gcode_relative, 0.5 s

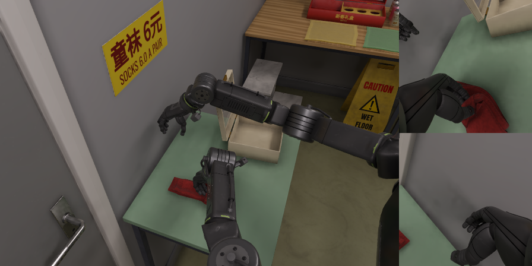R 716 -261 146, 3 1 -100, 97 23 3, 46, tips 13 10 105, 18 69 105, 3 68 105, -11 69 102, -23 71 92. L 539 -169 35, -21 12 -97, -84 48 24, 7, tips 12 -30 104, 17 -49 104, 3 -50 105, -11 -49 102, -23 -50 92. Base. Camera 311 353 819, 33 -65 -68, -90 -43 -3

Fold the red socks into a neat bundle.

T1 G91 G1 X0.0 Y0.0 Z0.0 A0.0 B0.0 C0.0 S46.2
T2 G91 G1 X15.8 Y-9.5 Z6.8 A-1.6 B-2.6 C0.1 S36.7
T2 M100 (thumb) -0.1 15.3 -0.1
T2 M100 (index) 0.2 -15.6 -0.1
T2 M100 (middle) 0.0 -16.0 -0.3
T2 M100 (ring) -0.6 -16.3 0.0
T2 M100 (little) -0.5 -15.6 -0.8
